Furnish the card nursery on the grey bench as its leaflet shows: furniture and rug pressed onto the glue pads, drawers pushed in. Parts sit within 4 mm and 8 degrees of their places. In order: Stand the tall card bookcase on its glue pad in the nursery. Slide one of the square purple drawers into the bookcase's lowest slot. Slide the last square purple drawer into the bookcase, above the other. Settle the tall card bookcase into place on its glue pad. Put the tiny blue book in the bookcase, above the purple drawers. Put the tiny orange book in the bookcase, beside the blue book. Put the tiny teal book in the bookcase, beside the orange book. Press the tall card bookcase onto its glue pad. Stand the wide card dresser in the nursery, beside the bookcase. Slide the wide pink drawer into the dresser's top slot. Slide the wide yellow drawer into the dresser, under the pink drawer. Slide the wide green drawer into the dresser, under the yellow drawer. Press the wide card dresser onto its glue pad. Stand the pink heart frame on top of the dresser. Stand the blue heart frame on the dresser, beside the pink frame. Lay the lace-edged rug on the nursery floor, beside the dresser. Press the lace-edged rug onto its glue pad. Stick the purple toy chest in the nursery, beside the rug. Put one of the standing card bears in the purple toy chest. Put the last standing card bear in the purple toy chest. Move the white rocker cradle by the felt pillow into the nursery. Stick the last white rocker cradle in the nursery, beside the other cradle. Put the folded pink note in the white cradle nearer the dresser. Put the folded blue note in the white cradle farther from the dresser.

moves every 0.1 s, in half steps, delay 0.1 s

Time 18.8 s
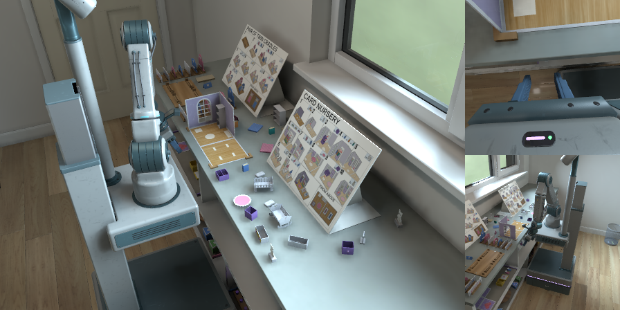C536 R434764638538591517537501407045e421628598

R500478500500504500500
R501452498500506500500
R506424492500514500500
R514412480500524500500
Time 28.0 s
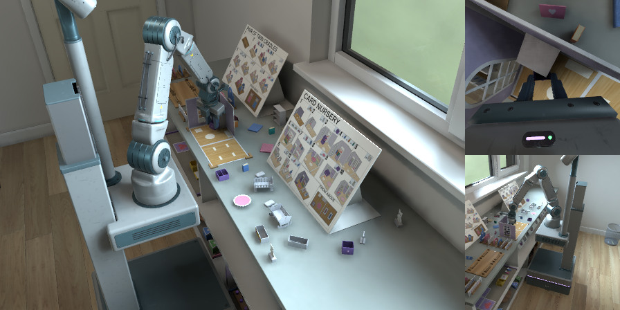C536 R472744649500596527578517440031e444622582

R503500499500500491500
R503504499500500487500
R502504501500500482500
R503502499500498482500
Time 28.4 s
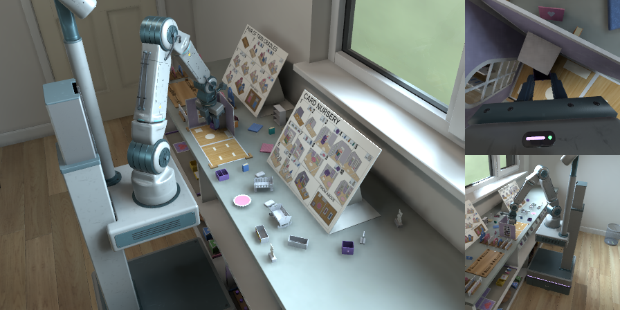C536 R472745649508596527579510440031e440621583

R502504501500498482500
R504506500502500483500
R502504501502500487500
hold
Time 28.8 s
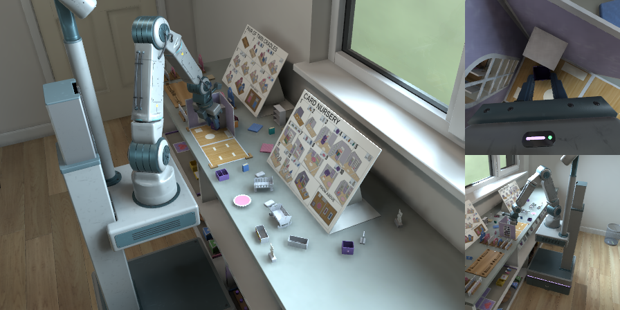C536 R472745650519594528581501441031e434621585

hold
hold
R501500498499500502510
R501500498499500502508
